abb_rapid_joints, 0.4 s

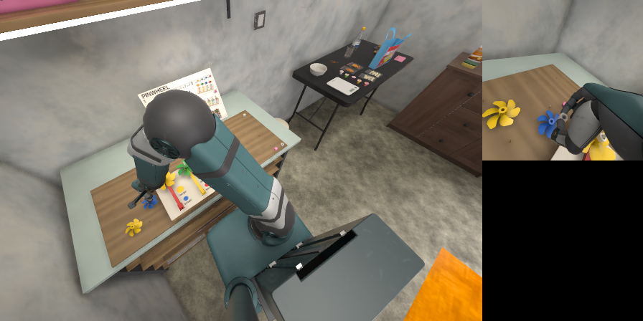R joints -43 27 124 -8 24, 415 372 86, -14 21 -97, 91 40 -4, 3, tips 18 33 106, 18 59 108, 7 44 66. Torso joints 613. Base. Camera 1 138 752, 48 -27 -84, -49 -87 0
MoveAbsJ [-43.2,27.2,123.9,-8.2,24.4], vmax, fine, tool0;
g_MoveTo 3.1;
Set_thumb [17.8,33.2,106.0];
Set_index [18.1,59.1,108.2];
Set_middle [6.6,43.6,66.3];
Set_torso [612.7];
Set_base [0.0,0.0,0.0];

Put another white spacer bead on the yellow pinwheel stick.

MoveAbsJ [-31.9,21.7,129.6,-8.2,23.9], vmax, fine, tool0;
g_MoveTo 0.0;
Set_thumb [17.8,35.3,105.1];
Set_index [18.3,56.0,106.8];
Set_middle [6.6,43.5,66.8];
